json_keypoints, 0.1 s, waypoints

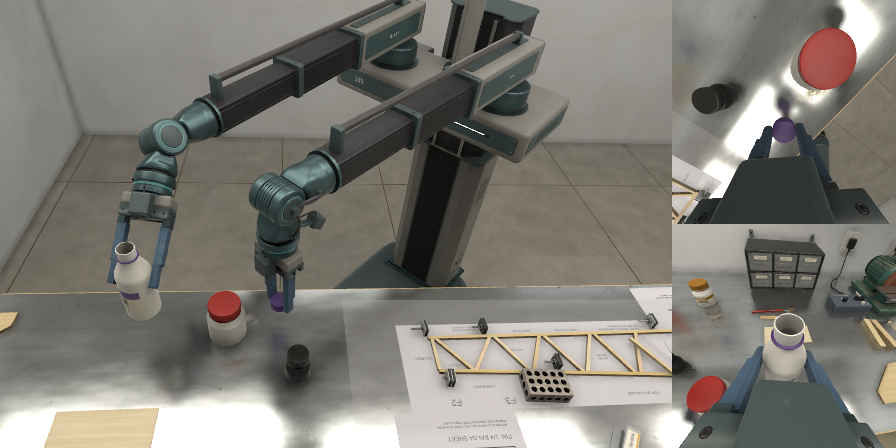R 1011 14 171, 67 47 -58, 58 -82 0, 54. L 823 153 71, 0 0 -100, -3 -100 0, 33. Camera 1209 564 772, -59 -45 -67, -65 75 6
{"right": {"points": [930.6, -42.1, 240.4, 989.0, 44.6, 170.7, 1032.1, -16.1, 171.1]}, "left": {"points": [823.8, 152.7, 190.9, 822.6, 126.4, 70.8, 824.3, 179.4, 70.9]}}

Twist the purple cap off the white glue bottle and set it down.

{"right": {"points": [930.0, -42.7, 224.5, 991.8, 40.3, 155.7, 1029.2, -12.5, 155.9]}, "left": {"points": [823.4, 152.8, 172.6, 822.6, 127.8, 52.6, 823.9, 178.3, 52.7]}}
